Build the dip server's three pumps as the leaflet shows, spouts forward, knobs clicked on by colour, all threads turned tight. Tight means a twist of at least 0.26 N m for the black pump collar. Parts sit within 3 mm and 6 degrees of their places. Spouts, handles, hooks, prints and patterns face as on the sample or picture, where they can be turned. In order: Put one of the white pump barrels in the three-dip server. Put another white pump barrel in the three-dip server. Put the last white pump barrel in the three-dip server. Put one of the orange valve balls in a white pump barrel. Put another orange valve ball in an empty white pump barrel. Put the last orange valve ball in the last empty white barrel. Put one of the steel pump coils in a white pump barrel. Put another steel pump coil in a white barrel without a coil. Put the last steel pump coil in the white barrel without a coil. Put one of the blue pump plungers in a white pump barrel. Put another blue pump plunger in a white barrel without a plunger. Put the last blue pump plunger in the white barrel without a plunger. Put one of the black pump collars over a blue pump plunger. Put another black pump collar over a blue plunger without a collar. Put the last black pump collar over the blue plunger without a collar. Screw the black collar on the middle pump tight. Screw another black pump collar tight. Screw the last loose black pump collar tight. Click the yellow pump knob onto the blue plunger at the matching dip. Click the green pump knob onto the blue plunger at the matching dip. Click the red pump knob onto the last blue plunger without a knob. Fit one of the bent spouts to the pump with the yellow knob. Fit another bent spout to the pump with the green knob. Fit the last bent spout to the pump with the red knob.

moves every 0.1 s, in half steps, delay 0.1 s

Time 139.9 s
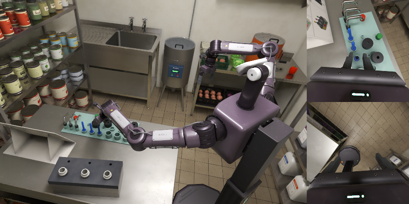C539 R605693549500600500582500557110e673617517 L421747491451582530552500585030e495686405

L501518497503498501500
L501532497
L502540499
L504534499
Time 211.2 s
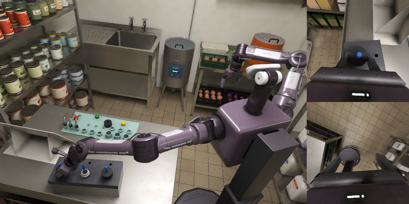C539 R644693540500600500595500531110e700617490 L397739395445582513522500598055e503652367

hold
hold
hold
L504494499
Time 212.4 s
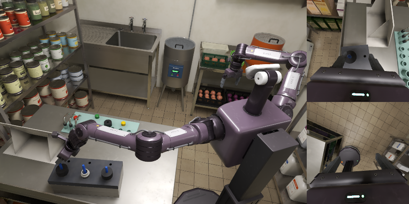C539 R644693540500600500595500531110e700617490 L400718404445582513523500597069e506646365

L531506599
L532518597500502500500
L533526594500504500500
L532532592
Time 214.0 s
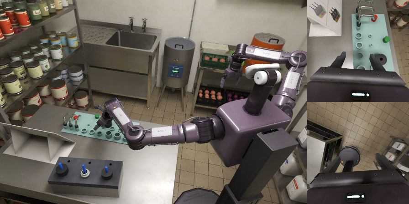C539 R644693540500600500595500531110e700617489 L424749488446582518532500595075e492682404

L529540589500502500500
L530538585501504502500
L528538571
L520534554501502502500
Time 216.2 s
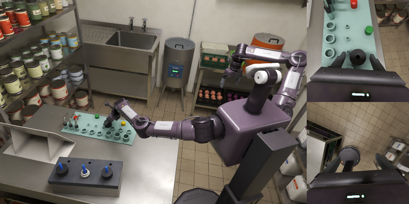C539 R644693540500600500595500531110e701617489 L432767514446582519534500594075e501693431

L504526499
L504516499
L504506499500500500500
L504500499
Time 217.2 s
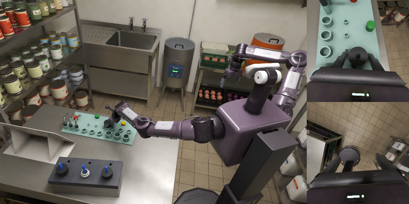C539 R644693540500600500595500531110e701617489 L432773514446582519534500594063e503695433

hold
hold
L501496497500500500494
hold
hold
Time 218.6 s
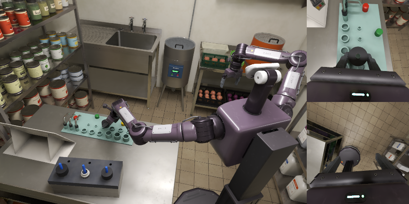C539 R644693540500600500595500531110e701617489 L431759499445582516528500596055e495689416

L497452402499490498500
L497452400499490498500
L497452400500488500500
L497452400500488500500
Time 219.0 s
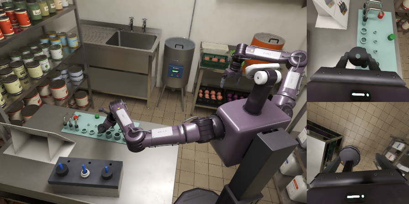C539 R644693540500600500595500531110e700617489 L430748477444582512521500598055e492679398

L497452400500488500500
L495450401500488500500
L495452401499488498500
L497452400499490498500e527430447
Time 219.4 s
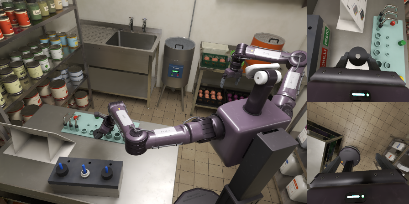C539 R644693540500600500595500531110e700617489 L429738456443582507512500599055e494662383

L497452402500490500500e533436447
L495450403500488500500
L497452400500488500500
L497452402500490500500
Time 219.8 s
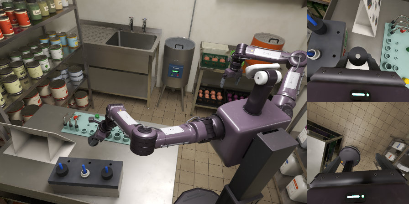C539 R644693540500600500595500531110e700617490 L428728434443582502503500600055e502647371

L497450402500490500500
L495450403500488500500
L495456403500488500500
L496466404498490501500
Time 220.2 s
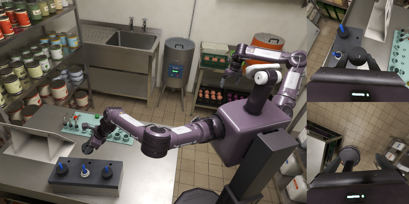C539 R644693540500600500595500531110e700617490 L426716410443582497494499600055e515635359

L497486419498492501500
L498504437500492500500
L499514465
L502516487
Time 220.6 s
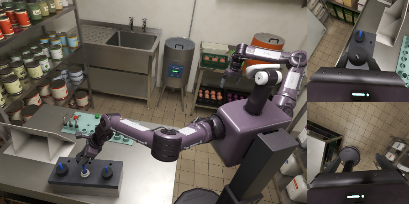C539 R644693540500600500595500531110e700617490 L426714395444582493488500599055e520633355

L503510497
L504504499
hold
hold
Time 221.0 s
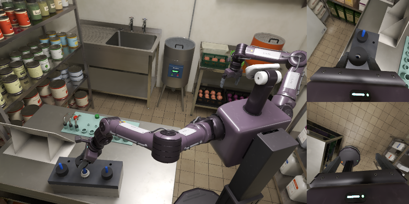C539 R644693540500600500595500531110e700617490 L425717393444582493487500599055e520634355

hold
hold
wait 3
L504498501
hold
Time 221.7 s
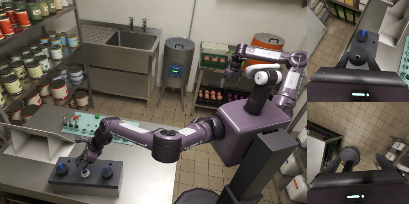C539 R644693540500600500595500531110e700617490 L426717393444582493487500599055e520634355

hold
hold
L502516499499500503500
L501536497
L502542499
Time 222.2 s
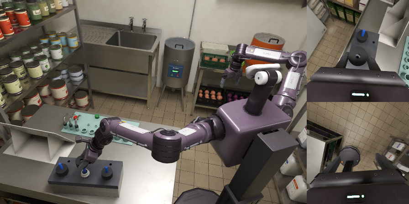C539 R644693540500600500595500531110e700617490 L426719393443582492487500599055e520634355

L503536497
L504528499
L504522499
L503528497
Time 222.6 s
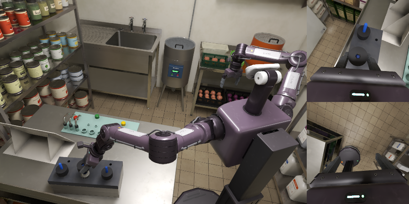C539 R644693540500600500595500531110e700617490 L426728393443582492487500599055e517637356

L501534497
L499536498
L499532498
L504526499
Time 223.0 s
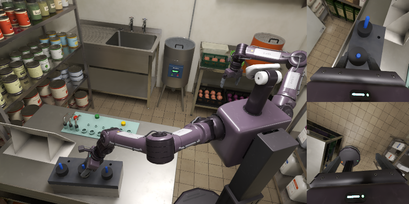C539 R644693540500600500595500531110e700617490 L425735393443582492487500599055e515639357

L504518499
L502508499
hold
hold
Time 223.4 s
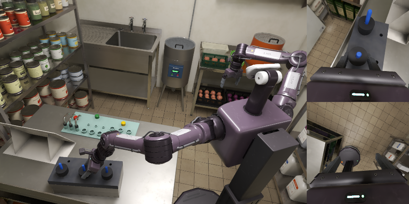C539 R644693540500600500595500531110e700617490 L426739393443582492487501599055e513640358

hold
L502506499500500500513
hold
hold
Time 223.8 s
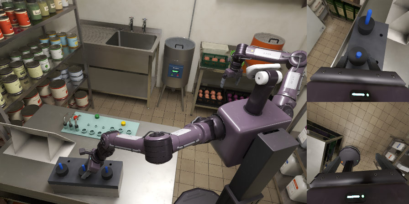C539 R644693540500600500595500531110e700617490 L426739393443581492487501599055e513641358

hold
hold
hold
L504492499
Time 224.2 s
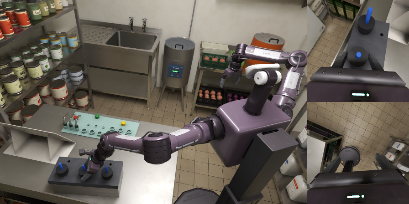C539 R644693540500600500595500531110e700617490 L425740393443582492487501599068e513641358

L504480499
L502470499
L502460499
L501458497501502496500
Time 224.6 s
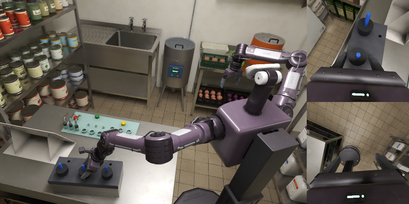C539 R644693540500600500595500531110e700617490 L425736393443582492487501599068e514640357

L501466497499508485500
L502478499498512475500
L504488501501514470500
L504496499500514468500
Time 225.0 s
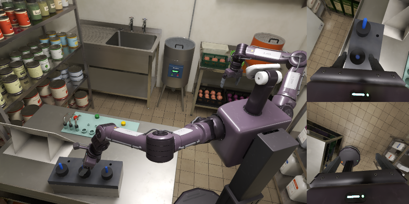C539 R644693540500600500595500531110e700617490 L426729393456590496495502600068e514638358

L504498499500514466500
L504498499497516465500
L504498499498516467500
L504498499500516466500
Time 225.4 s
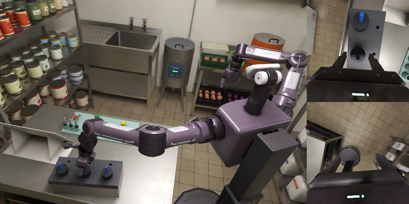C539 R644693540500600500595500531110e700617490 L426729393478597499506503600068e509639364

L506500498499514471500
L506506498499510477500e467516559
L506510498499506485500
L505510496500502494500
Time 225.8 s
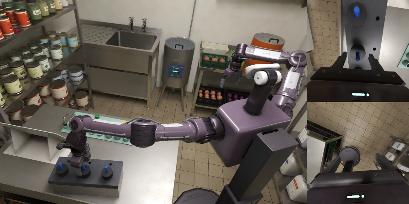C539 R644693540500600500595500531110e700617490 L426730393498600500516501599068e500643377

L503506497
L503502497500502500500e496498512
L504498499
L504498499500500500500
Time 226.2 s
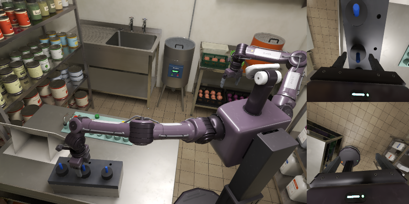C539 R644693539500600500595500531110e700617490 L426732393500600500517500598068e499644379

L504498499
hold
hold
L504506499
L506518500
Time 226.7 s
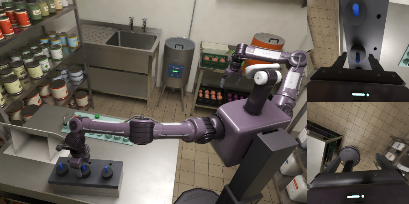C539 R644693540500600500595500531110e700617490 L426732393500600500517500599068e499644380

L506528498
L504532499
L502528499
L504520499
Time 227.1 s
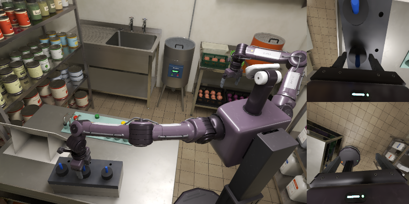C539 R644693540500600500595500531110e700617490 L426738393500600500517500599068e498647379

L504508499
hold
hold
L503498497500498500483
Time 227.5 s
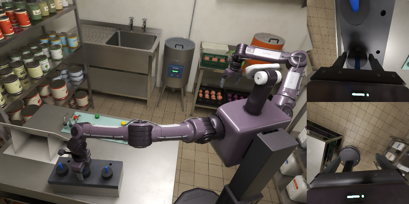C539 R644693540500600500595500531110e700617490 L426741394500600500517500599068e498648379

hold
L504498499
hold
hold
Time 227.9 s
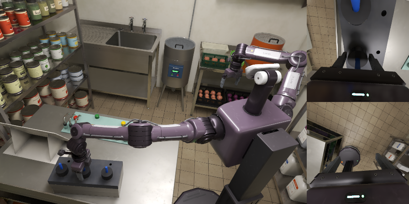C539 R644693540500600500595500531110e700617490 L426741393500600500516500599066e498648379

hold
hold
hold
L504496499500500500494
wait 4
L504498499500508500500
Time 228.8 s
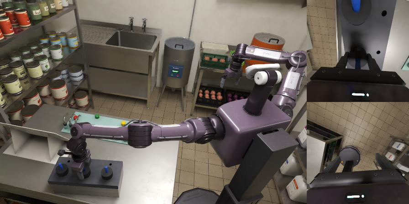C539 R644693540500600500595500531110e700617490 L426741393500600500516500599055e498648380

L504498499500518500500
L504500499500530500500
L504500499500544500500
L504500499500568500500
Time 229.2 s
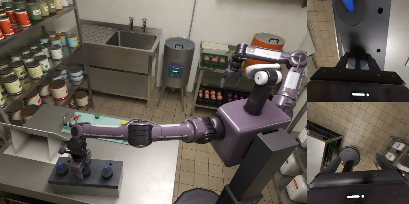C539 R644693540500600500595500531110e700617490 L426741393500600500529500596055e498648380

L504500499500592500500
L504500499500602500500
L504500499500604500500
L504500499500604500500
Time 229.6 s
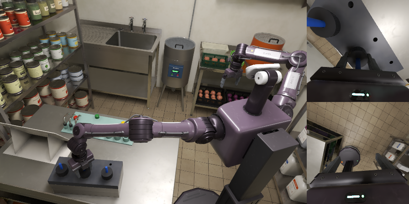C539 R644693540500600500595500531110e700617490 L426741393500600500580500560055e498643382

L504500499500604500500
L501500497500604500500e502476527
L501500497500604500500
L501500497500602500500
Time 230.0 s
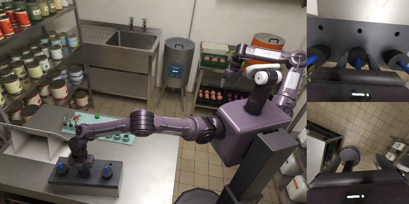C539 R644693540500600500595500531110e700617490 L427741393500600500599500484055e499638386

L501500497500602500500
L501500497500604500500
L499500498500604500500
L500500500500604500500
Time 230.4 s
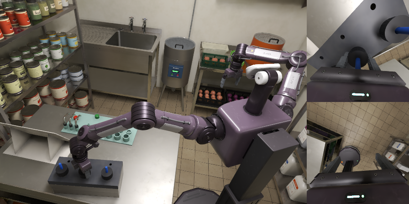C539 R644693540500600500595500531110e700617490 L427741393500600500558500419055e500634391

L500500500500604500500
L500500500500604500500
L500500500500604500500
L500500500500602500500
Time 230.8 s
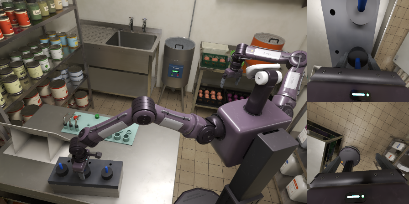C539 R644693540500600500595500531110e700617490 L427741393500600500482500402055e499632397

L500500500500602500500
L500500500500604500500
L501500502500604500500
L501500502500604500500
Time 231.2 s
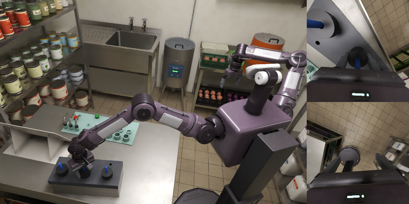C539 R644693540500600500595500531110e700617490 L427741393500600500417500443055e499633402

L501500502500604500500e492520534
L501500502500604500500
L501500502500604500500
L503500501500604500500
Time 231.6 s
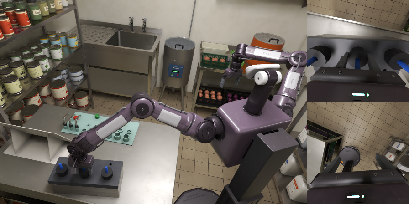C539 R644693540500600500595500531110e700617490 L426741393500600500404500529055e497637410

L503500501500604500500
L503500501500604500500
L503500503500604500500
L504500501500604500500e494522515
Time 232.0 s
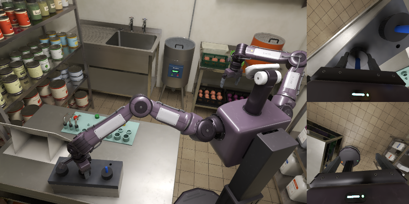C539 R644693540500600500595500531110e700617490 L426741393500600500445500584055e496640413

L504500501500602500500
L504500501500586500500
L504500501500566500513
L504500501500536500500
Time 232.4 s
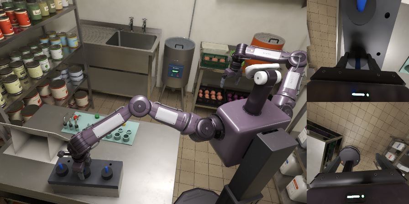C539 R644693540500600500595500531110e700617490 L426741393500600500516500599055e495645417

hold
hold
L502498499501500502500
hold
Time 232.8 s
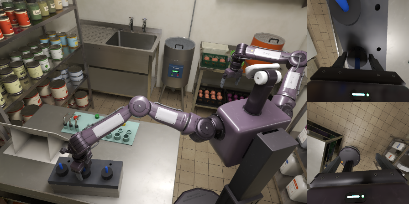C539 R644693540500600500595500531110e701617490 L427742394500600500532500595068e495646417

hold
hold
hold
L501496497500474500500
L499494496500444500500
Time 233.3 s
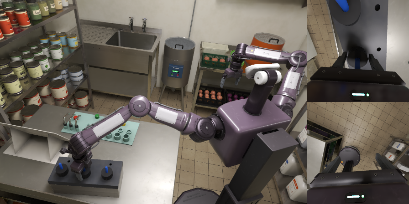C539 R644693540500600500595500531110e700617490 L427742393500600500532500595068e495646418

L499496496500420500500
L501496497500404500500
L502496499500398500500
L502496499500398500500
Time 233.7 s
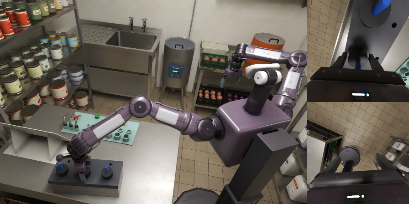C539 R644693540500600500595500531110e700617490 L426741393500600500476500597068e495642414

L504498499500396500500
L504498499500396500500
L502498499500396500500
L502498499498398501500
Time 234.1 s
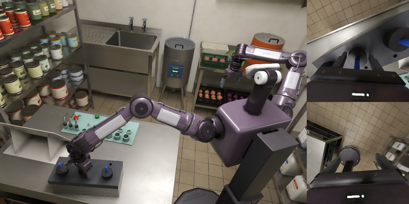C539 R644693540500600500595500531110e700617490 L426741393501600500414500551068e497637409

L503498497498398501500
L504498499501398502500
L502498499501396502500
L501498497500396500500
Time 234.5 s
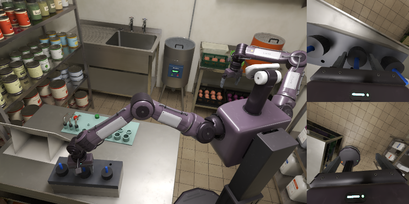C539 R644693540500600500595500531110e700617490 L426741393500600500403500474068e498634404

L504496499500398500500
L502496499500398500500
L502498499500398500500
L503498497498396501500
